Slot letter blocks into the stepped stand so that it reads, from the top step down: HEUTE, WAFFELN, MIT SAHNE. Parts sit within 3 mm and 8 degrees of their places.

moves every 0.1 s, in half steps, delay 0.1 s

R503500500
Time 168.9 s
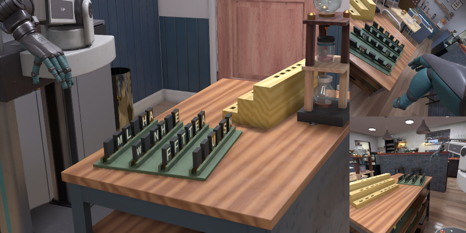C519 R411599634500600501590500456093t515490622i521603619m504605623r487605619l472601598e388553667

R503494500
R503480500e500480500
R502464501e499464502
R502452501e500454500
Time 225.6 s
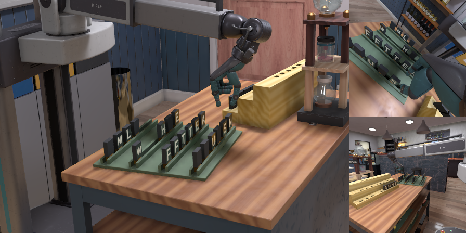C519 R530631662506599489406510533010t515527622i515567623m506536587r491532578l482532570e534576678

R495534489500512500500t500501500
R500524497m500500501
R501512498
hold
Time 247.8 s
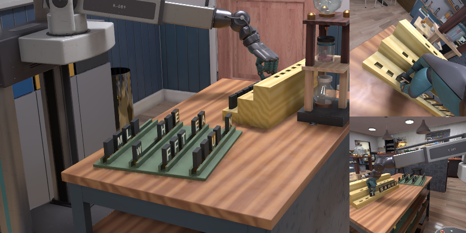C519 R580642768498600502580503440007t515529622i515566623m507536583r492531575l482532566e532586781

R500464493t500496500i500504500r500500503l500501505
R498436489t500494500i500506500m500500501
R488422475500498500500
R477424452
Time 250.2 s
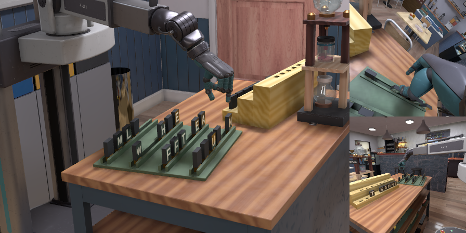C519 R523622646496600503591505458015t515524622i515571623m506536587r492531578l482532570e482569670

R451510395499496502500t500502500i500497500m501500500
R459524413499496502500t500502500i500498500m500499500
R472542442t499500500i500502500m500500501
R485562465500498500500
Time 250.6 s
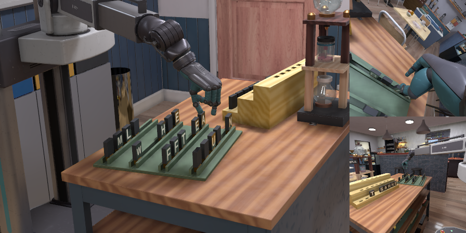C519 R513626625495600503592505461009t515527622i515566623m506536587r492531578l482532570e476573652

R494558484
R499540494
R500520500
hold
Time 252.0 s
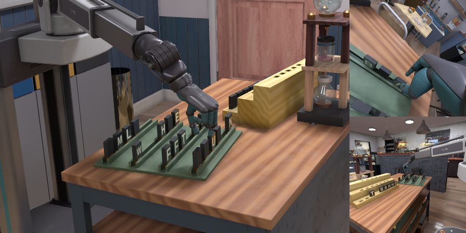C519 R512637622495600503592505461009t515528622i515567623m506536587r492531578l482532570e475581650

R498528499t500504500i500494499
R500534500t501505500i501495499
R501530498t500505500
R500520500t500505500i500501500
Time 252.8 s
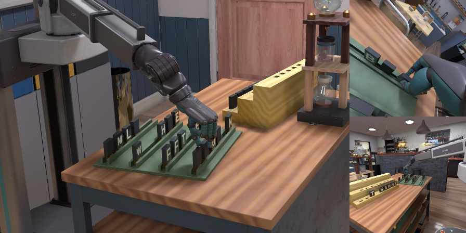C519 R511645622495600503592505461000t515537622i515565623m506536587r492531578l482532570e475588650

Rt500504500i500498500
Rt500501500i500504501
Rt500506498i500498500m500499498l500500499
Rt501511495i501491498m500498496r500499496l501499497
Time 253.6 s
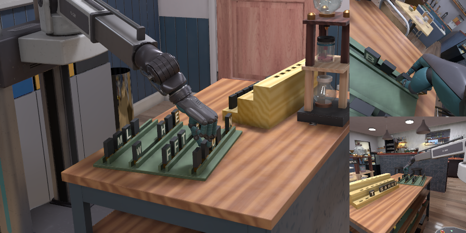C519 R511644622495600503592505461000t515540621i516563622m506535584r492530574l483531565e475588650

Rm500498496r500499496l501499496
R502494501m501498496r500499496l500499496
R502482501m501499496r500499496l500500496
R503456502m500499496r500499496
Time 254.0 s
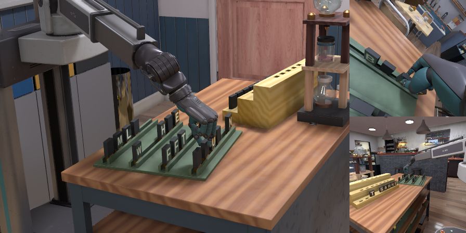C519 R511643622495600502592505461000t516540621i516563622m507534581r492529569l483531559e475586650

R504430508m500499496r500499496l500500498
R512406525t501514494m500499496r500500496
R521394544500502500500m500499496
R536406571500504500500m500499496
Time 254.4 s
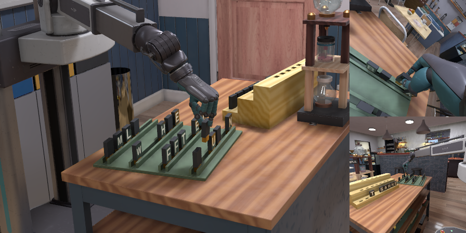C519 R514624627496600502592505461000t515541621i516563622m507534577r492528566l483531557e476571655

R548426595500504500500m500499496r500501497
R557456611500504500500m500499496
R558482616501506498500m501499496
R560494620500506497500
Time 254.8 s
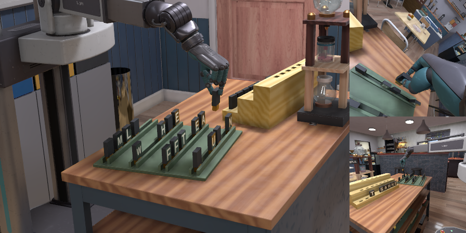C519 R525614650496600502590505457000t515541621i516563622m507533572r492529564l483531557e485561677

R560500620500506497500
R560502620
R560502620501504498500
R562500621501506498500
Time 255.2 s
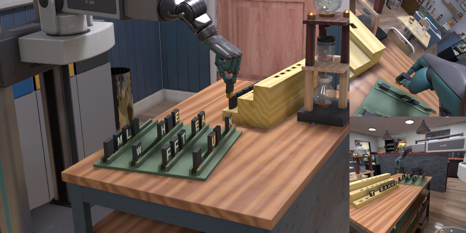C519 R537614676497600501589503454000t515541621i516564622m507532571r492529564l483531557e494562701

R560500620501506498500
R560500620501506498500
R560500620501506498500
R560500617500504497500
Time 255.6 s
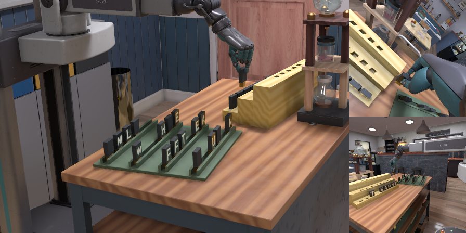C519 R550613702498600501586502449000t515541621i516564622m507532571r492529564l483531557e503562725

R560500620500504497500
R560500620501506498500
R562500621501506498500
R560500620501504498500
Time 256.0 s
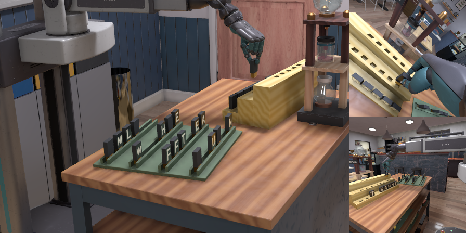C519 R563613728499600500584501446000t515541621i516564622m507532571r492529564l483531557e514562747

R562500621501504498500
R560500620501506498500
R560502617500506500500
R558508616501504498500
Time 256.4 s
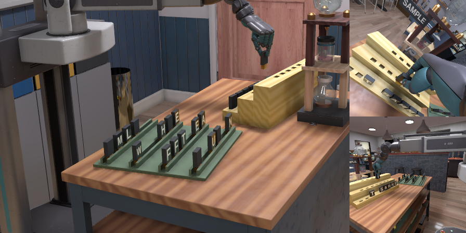C519 R575614754500600500582500442000t515541621i516564622m507532571r492529564l483531557e525563770

R555518609501504498500
R546544588501504498500
R535572566
R520586538501502498500
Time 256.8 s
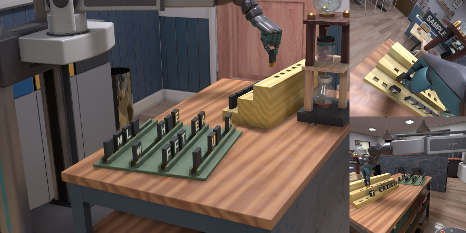C519 R585623774501600500580499440000t515541621i516564622m507532571r492529564l483531557e535570787

R510580517
R502556504
R498530499500500500500
R500512497
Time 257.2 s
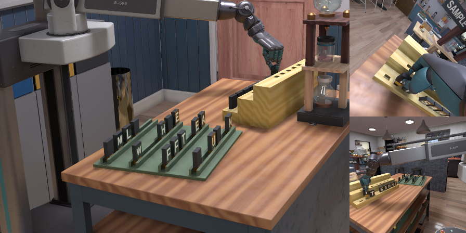C519 R586636777501600500580499440000t515541621i516564622m507532571r492529564l483531557e536581790

hold
hold
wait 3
R498500496
hold
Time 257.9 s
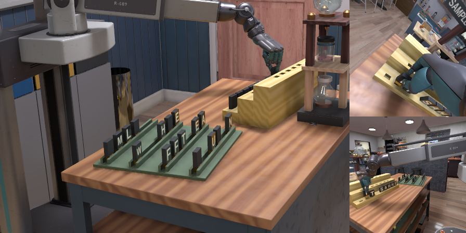C519 R586636777501600500580499440000t515541621i516564622m507532571r492529564l483531557e536582790

Rt502513495i502486496m500500499
hold
hold
hold
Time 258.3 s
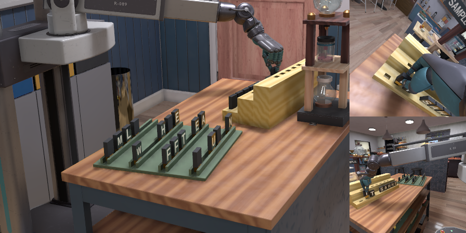C519 R586636777501600500580499440000t515541621i516563622m507532571r492529564l483531557e536582789

R501502498
R501506498
R501508498
R500510497
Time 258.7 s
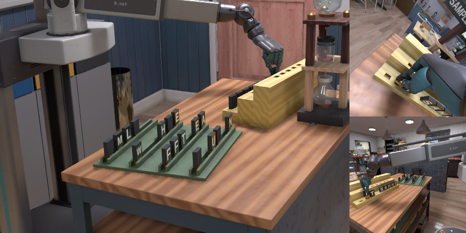C519 R586637777501600500580499440000t515541621i516563622m507532571r492529564l483531557e536583789

R500512497
R500512497
R501510498
R501510498
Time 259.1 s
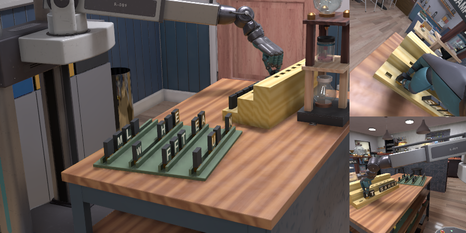C519 R586640777501600500580499440000t515541621i516563622m507532571r492529564l483531557e536585789

R501510498
R500510497
R500512497
R500510497
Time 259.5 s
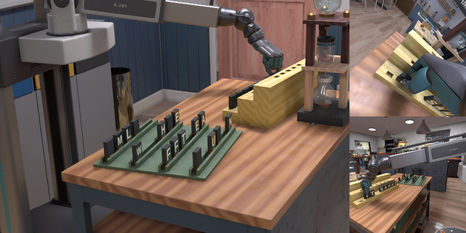C519 R586642777501600500580499440000t515541621i516563622m507532571r492529564l483531557e536587789

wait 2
Rt501508497i501491498r500500499
Rt500501500i500499500r500500499
Rt500499500i500501500r499500500
Rr499500500
R501502498t500499500i500501500r500500499
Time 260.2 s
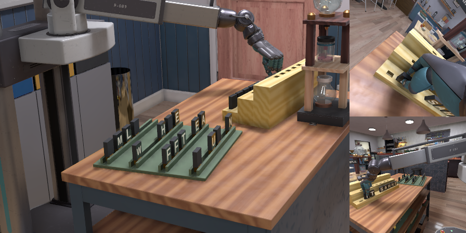C519 R586643777501600500580499440000t515539622i515565622m507532570r492529564l483531557e536587789

Rt500499500r500500499
Rt500497500i500503500
Ri500502500
Rt500496500i500503500m500500503r500500503l500500502
Rt500493500i500503500m500499507r500499505l500501508
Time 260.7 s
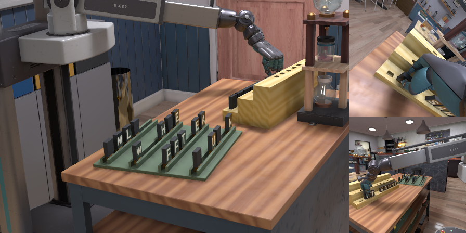C519 R586643777501600500580499440000t515537622i515568622m507532570r492529564l483531557e537588789

R500496497t500492500m499502510r499501509l500500506
R500488497m499502506l500500506
R499474494500502500500t500493500i499504500m499501504l500501506
R494458488500506500500t500494500m500503505r500501503l500501506
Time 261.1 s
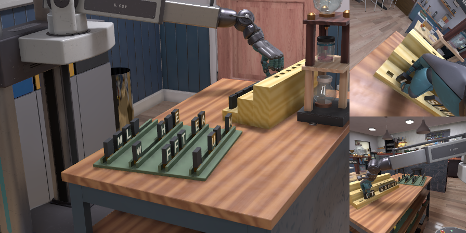C519 R586641776501600500580499440008t515529622i516571622m507534579r492530573l482531564e536585789

R480452476500512500500m500503505r500501503l500502505
R457466457502524501500i500500501m500502504r500501503l500501502
R437484439502538501500i500498500l500501502
R420494422502550501500i500498500m500500502
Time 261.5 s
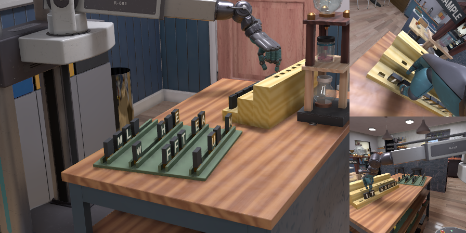C519 R580633770501600500571499429016t515524622i515574623m507536585r491531578l482532569e531579785

R406500410500556500500m500500502
R399502403500560503500
R401500401500562503500
R401500401500562503500
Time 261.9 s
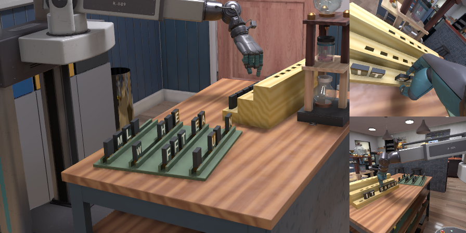C519 R560633751501600501537500407016t515523622i515572623m507536587r491531578l482532570e520578775

R399502403500562503500
R399502403500562503500
R399500400500562500500
R399500400500562500500
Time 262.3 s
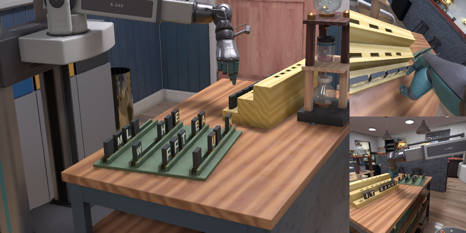C519 R539633731501600501493502400016t515523622i515572623m507536587r491531578l482532570e511578761

R398502402500562503500
R398502402500562503500
R399502400502562501500
R397502399502564501500
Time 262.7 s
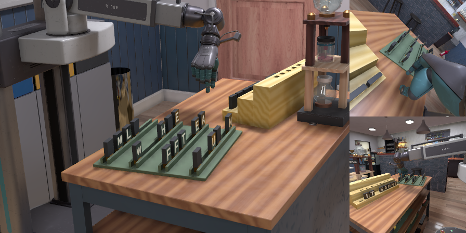C519 R518633711502600502450503413016t515523622i515572623m507536587r491531578l482532570e503578742

R398500402500562503500
R399500403499562502500
R401502401500562500500
R401502401500562500500
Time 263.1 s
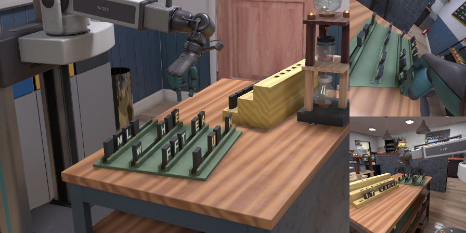C519 R496633690503600501417504444016t515523622i515572623m507536587r491531578l482532570e493577718

R399500403499562502500
R399500403500560500500
R399502403500560500500t500502500i500499500
R399502403500560500500t500504500i500496500
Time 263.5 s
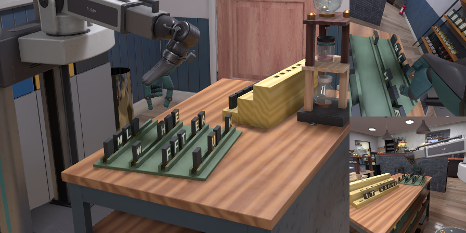C519 R475633670505600501401505486016t515523622i515572623m507536587r491531578l482532570e481577692

R406500408499558502500
R415500416499552502500t501500500i500499500
R432504433500542500500t501505499i501495499m500500499r500500498
R455510456500528500500t500501500i500499500m499500500r500500499
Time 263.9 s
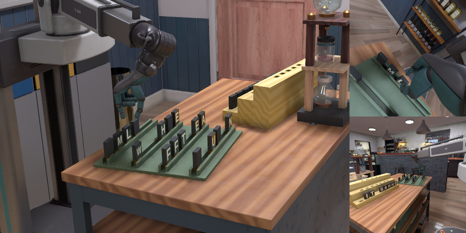C519 R456633652505600499403505525011t515526622i515569623m507536587r491531578l482532570e467578668

R474514474499518502500t500504499i501496499m500500499r500500499
R491514489t500508498i501492499m500499496r500499496l501499497
R498512496t501513496i502486497m500498496l502499496
Rm500498496r500499496
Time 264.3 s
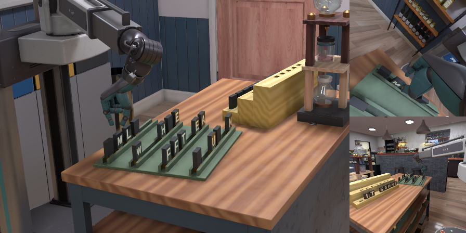C519 R451636647505600498407505536000t516533620i516561622m506535584r492531576l482532568e464580663

Rt499492502i498509501m500501504r500501503l500501502
Ri498513503r500501503l499501504
Rm500502504l500501502
Rl500501502
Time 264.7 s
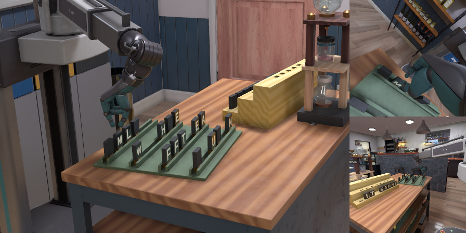C519 R451636647504600498407505536005t515530621i515566623m506536586r492531578l482532569e464580663

hold
R503500500
R503502502l500500501
hold
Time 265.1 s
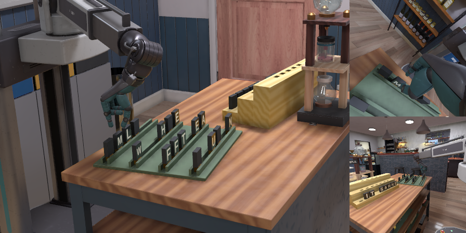C519 R451636647504600498407505536009t515528621i515567623m506536587r492531578l482533570e464580664

hold
hold
R502506497500502500500
R502514497t500501501i500497500
R504528498t500504500i500494499
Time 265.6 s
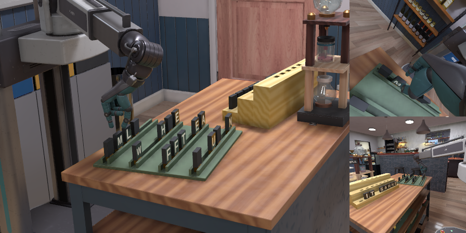C519 R451638647504600498407505537009t515528622i515567623m506536587r492531578l482532570e465582663

R503536500
R501532498t500505500i500497500
R501520498t500504500i500501500
Rt500504500i500501500
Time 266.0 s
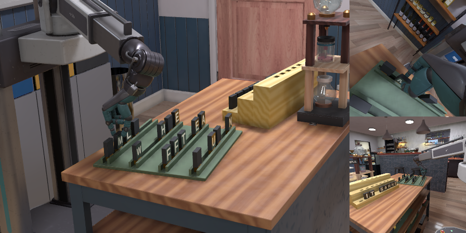C519 R451644646504600498407505537001t515533622i516562622m506536587r492531578l482532570e465587663

R502502501t500504500i500497499
Rt500504500
Rt500504500i500502500
Rt500503499i499504501
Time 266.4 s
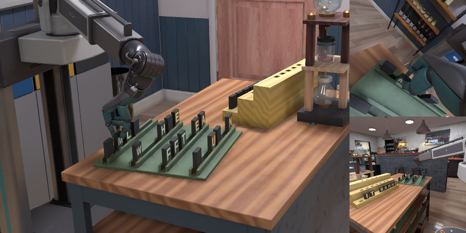C519 R451644647504600498407505536000t515536622i516562622m506536587r492531578l482532570e465587663

Rt501507497i501497500m500499497r500499497l501499498
Rt502513495i502489498m500498496r500499496l502499496
Rt502513495i502487497m500498496r500499496
Rt501514495i501486497m500498496r500499496l502499496
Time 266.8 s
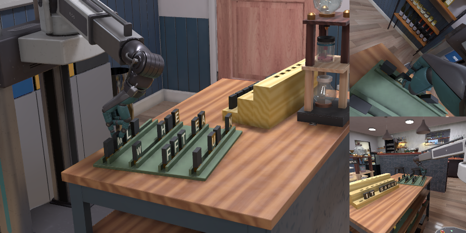C519 R451644647504600498407505536000t516540621i516563622m506535584r492530575l483531567e465587663

Rm500498496r500499496l501499496
Rm500498496r500499496l501499496
Rt501515494i502488497m500499496r500499496l501499496
Rm500499496r500499496l501500497
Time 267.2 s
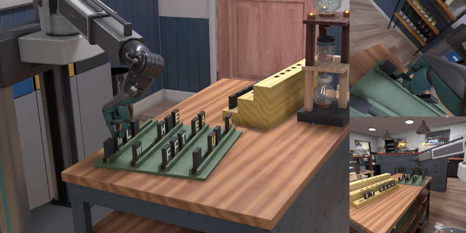C519 R451644647504600498407505536000t515539621i516562622m506534581r492529571l484530562e465587663

R501494498m501499496r500499496l501500497
R503484500t502514494m501499496r500499496
R503460502i502486496m500499496r500500496l500501498
R507434507502498501500m500499496
